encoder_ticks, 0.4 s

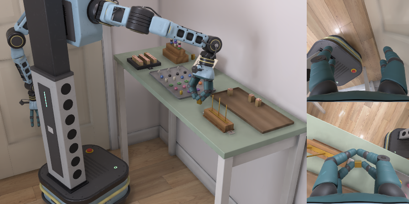R joints 63 112 -90 82 91 -85 -124, 143 -683 899, -37 -3 -93, -8 100 0, 0, tips 19 -10 128, 19 5 127, -19 15 130, -19 -14 131. L joints -47 22 -11 63 -153 15 43, -46 347 465, 0 0 -100, 70 71 0, 112, tips 19 66 131, 19 -66 131, -19 -66 131, -19 66 131. Torso joints 693. Base. Camera -991 -1531 1626, 63 62 -47, 69 -72 -1
2765,3324,1027,2987,3083,1081,640,0,19,-10,128,19,5,127,-19,15,130,-19,-14,131,1516,2295,1928,2769,306,2217,2533,112,19,66,131,19,-66,131,-19,-66,131,-19,66,131,693,0,0,2048

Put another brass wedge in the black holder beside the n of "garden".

2765,3326,1028,2994,3083,1081,645,0,19,-4,126,19,-4,123,-19,-2,123,-19,4,122,1516,2295,1927,2769,306,2217,2533,112,19,66,131,19,-66,131,-19,-66,131,-19,66,131,693,0,0,2048
